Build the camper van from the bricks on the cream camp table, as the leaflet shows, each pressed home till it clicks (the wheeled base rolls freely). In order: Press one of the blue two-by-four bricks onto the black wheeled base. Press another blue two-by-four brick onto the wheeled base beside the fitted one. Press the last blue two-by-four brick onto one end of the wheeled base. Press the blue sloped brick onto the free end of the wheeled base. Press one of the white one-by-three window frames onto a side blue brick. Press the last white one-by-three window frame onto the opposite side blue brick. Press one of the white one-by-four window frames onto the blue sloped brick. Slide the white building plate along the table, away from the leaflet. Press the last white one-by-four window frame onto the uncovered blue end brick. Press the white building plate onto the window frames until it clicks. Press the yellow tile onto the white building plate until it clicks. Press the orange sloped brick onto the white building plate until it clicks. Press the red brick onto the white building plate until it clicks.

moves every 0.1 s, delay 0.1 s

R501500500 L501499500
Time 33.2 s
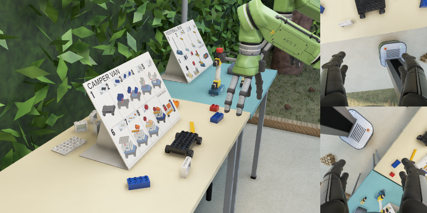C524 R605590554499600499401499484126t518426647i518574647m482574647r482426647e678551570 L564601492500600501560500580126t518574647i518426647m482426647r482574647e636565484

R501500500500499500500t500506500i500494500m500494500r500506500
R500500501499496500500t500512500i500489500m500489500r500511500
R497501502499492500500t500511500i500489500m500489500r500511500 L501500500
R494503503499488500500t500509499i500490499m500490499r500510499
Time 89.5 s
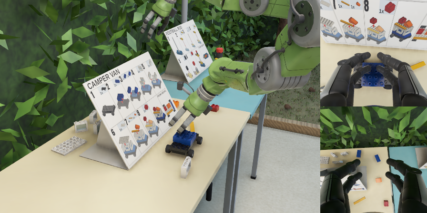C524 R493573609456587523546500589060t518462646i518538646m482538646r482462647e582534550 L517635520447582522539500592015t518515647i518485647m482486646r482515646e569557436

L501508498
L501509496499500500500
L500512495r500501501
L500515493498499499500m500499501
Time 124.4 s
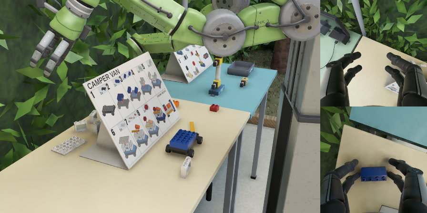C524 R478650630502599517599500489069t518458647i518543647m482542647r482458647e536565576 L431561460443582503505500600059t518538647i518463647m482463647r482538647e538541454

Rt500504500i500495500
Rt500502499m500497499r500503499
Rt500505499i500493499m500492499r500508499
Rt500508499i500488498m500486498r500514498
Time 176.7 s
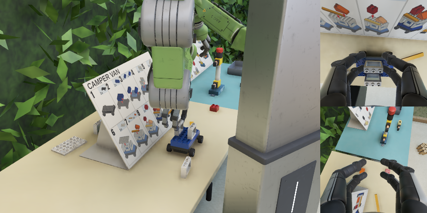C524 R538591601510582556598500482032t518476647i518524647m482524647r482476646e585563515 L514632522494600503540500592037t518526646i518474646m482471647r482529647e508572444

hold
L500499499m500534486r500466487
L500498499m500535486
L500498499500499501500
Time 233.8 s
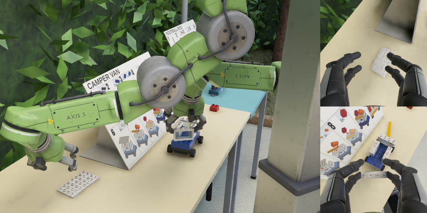C524 R520623500494585552599500512043t518471647i518529647m482536647r482464647e600570475 L431631458504577564600500494060t518538647i518462647m482462647r482538647e502563431

R501488512500519500500
R501489512500519500500
R501491511500518500500
R502495510501516500500
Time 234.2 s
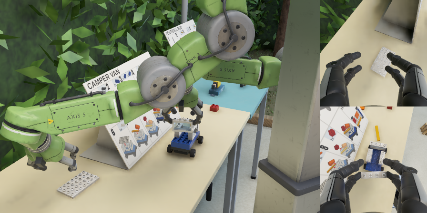C524 R520618505509585552599500483043t518471647i518529647m482536647r482464647e592567476 L431631458504577564600500494060t518538647i518462647m482462647r482538647e502563431

R503499508501513499500
R502503504500508499500
R501505501500504500500
R502504500
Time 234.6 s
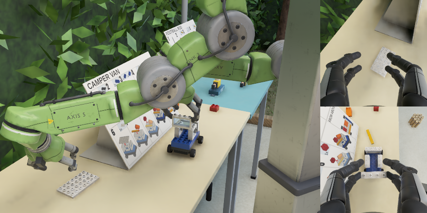C524 R521618508519585549593500464043t518471647i518529647m482536647r482464647e586565477 L431631458504577564600500494060t518538647i518462647m482462647r482538647e502563431

hold
hold
hold
hold
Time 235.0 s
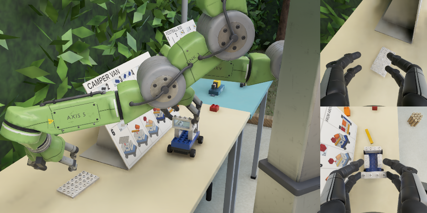C524 R521619508520585549593500463043t518471647i518529647m482536647r482464647e586565477 L431631458504577564600500494060t518538647i518462647m482462647r482538647e502563431

hold
R501499499
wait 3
R500504498500499500500
R500509498500498500500
R500515498
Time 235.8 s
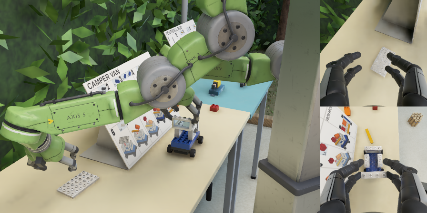C524 R521619508520585549593499463043t518471647i518529647m482536647r482464647e586565477 L431631458504577564600500494060t518538647i518462647m482462647r482538647e502563431

R501521499
R501519500
R501512500
R502507499
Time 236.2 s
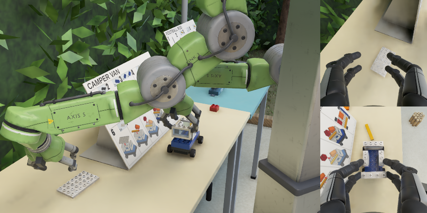C524 R520627508520585550593499465043t518471647i518529647m482536647r482464647e585567477 L431631458504577564600500494060t518538647i518462647m482462647r482538647e502563431

R501504499
R501503500
R501503500
hold
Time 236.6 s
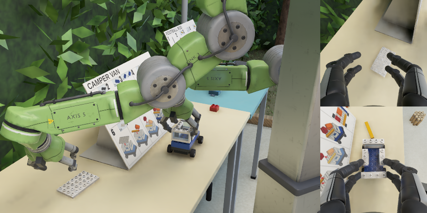C524 R520630508519585549593499465043t518471647i518529647m482536647r482464647e585568477 L431631458504577564600500494060t518538647i518462647m482462647r482538647e502563431

hold
hold
R502502500
R503504500
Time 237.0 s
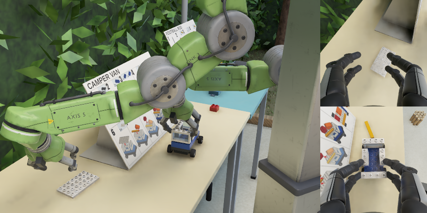C524 R520630508519585549593499464043t518471647i518529647m482536647r482464647e585568477 L431631458504577564600500494060t518538647i518462647m482462647r482538647e502563431

R504505500500500499500
R504506501
R505508501m500457484
R505508501
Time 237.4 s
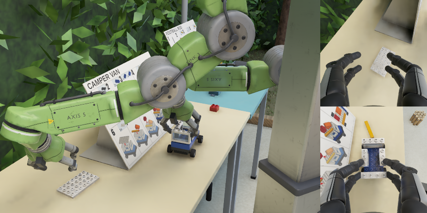C524 R520631508519585549593499464043t518471647i518529647m482536647r482463647e585568477 L431631458504577564600500494060t518538647i518462647m482462647r482538647e502563431

hold
R505507500500500498500
hold
hold
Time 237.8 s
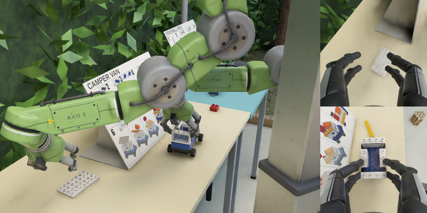C524 R521631508519585550594499465043t519470647i518529647m482536647r482463647e585568477 L431631458504577564600500494060t518538647i518462647m482462647r482538647e502563431

hold
hold
hold
R504504501500500499500
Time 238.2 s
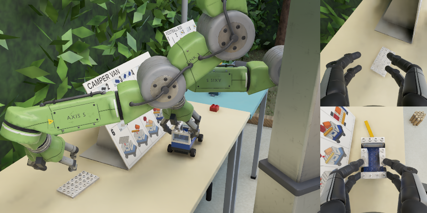C524 R520631508519585550594499465044t519470647i518530647m482536647r482463647e585568477 L431631458504577564600500494060t518538647i518462647m482462647r482538647e502563431

R503502500
R502500500500500500500
R502499500
R502499500
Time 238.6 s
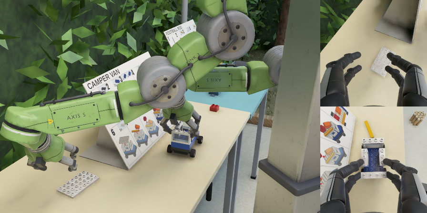C524 R520631508519585550594500465044t518470647i518530647m482536647r482463647e585568477 L431631458504577564600500494060t518538647i518462647m482462647r482538647e502563431

R501499499
R501499499
hold
hold
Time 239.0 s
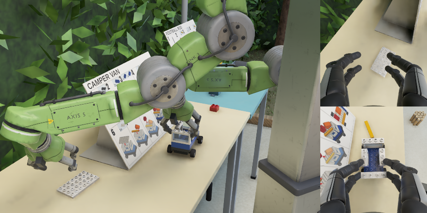C524 R521631508519585550594499465044t518470647i518530647m482536647r482463647e585568477 L431631458504577564600500494060t518538647i518462647m482462647r482538647e502563431

R501499499502500499500
R500499498504500499500
R500499497503500499500
hold
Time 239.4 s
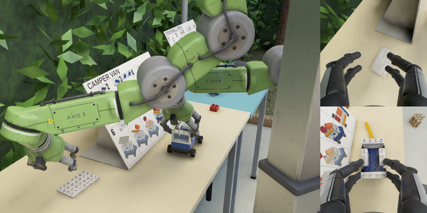C524 R520631508520583552594499465044t518470647i518530647m482536647r482463647e584568476 L431631458504577564600500494060t518538647i518462647m482462647r482538647e502563431

hold
hold
Rt500493500i500507500m500463487r500537487
Rt500487500i500513500m500469490r500532490
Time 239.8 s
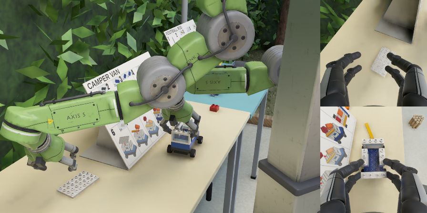C524 R520631507521582553594499465044t518470647i518530647m482536647r482463647e584568476 L431631458504577564600500494060t518538647i518462647m482462647r482538647e502563431

Rt500486500i500514500m500472491r500528491
Rm500474492r500527492
Rm500475493r500525493
Rm500476494r500524494
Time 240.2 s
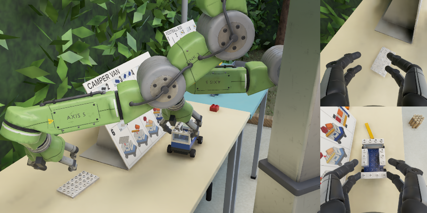C524 R520631507520582553594499465071t518456647i518543647m482537647r482463646e584568476 L431631458504577564600500494060t518538647i518462647m482462647r482538647e502563431

Rm500478494r500522494
Rm500479494r500521495
Rm500481495r500520495
Rm500482496r500518496
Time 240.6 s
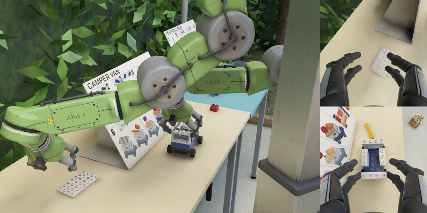C524 R520631507520582553594499465074t518455647i518545647m482537646r482463646e584568476 L431631458504577564600500494060t518538647i518462647m482462647r482538647e502563431

Rm500483497r500517497
Rm500485497r500515497
Rm500486497r500514498
Rm500487498r500512498
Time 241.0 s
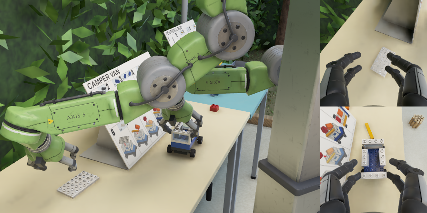C524 R520631507520582553594499465074t518455647i518545647m482537646r482463646e584568476 L431631458504577564600500494060t518538647i518462647m482462647r482538647e502563431

Rm500489498r500511499
Rm500490499r500509499
Rm500492499r500508499
Rm500493499r500507499
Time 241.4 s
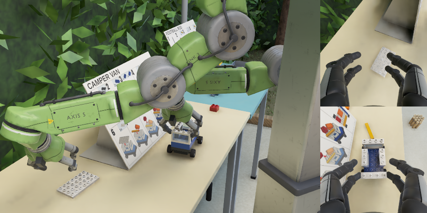C524 R520631507520582553594499465074t518455647i518545647m482538646r482462646e584568476 L431631458504577564600500494060t518538647i518462647m482462647r482538647e502563431

Rm500494500r500505500
Rm500496500r500504500
Rm500497500r500503500
Rm500498500r500502500
